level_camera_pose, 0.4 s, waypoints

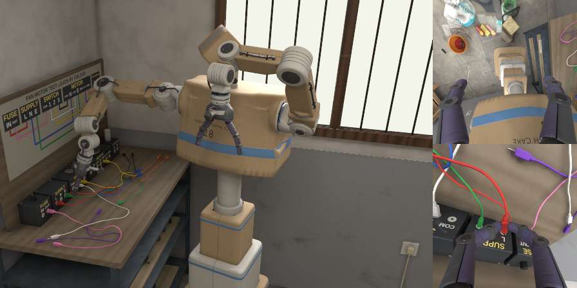R -567 886 1563, -31 95 -5, 14 -1 -99, 6, tips 0 -12 145, 0 10 146. L 24 529 1255, 0 100 0, -90 0 44, 126, tips 0 75 146, 0 -74 147. Base. Camera 981, 1 38 92, 100 -3 0
R358722641469595495514499401006t500500500i500500500 L506632564500600500410500544126t500500500i500500500 B500500500

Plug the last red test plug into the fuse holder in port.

R349725615467594506483500402000t500525486i500464477
